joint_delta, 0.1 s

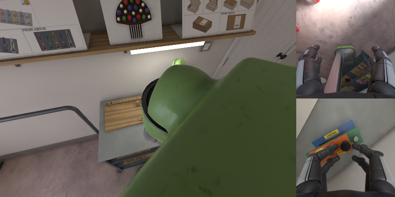R joints 76 44 8 43 141 117 67, 219 -759 955, 0 1 -100, 100 -4 0, 33, tips 18 -25 147, 18 24 146, -18 25 146, -18 -24 146. L joints 95 -28 89 55 66 -155 146, 47 569 1059, 0 0 -100, 100 -9 0, 126, tips 18 74 147, 18 -74 147, -18 -74 147, -18 74 147. Torso joints 826. Base. Head -60 52. Camera 69 -67 1666, 31 -54 -78, -87 -50 0

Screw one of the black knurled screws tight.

R491492523481505491214501t500499500i500500500m500500500r500500500 B500500500 E499500
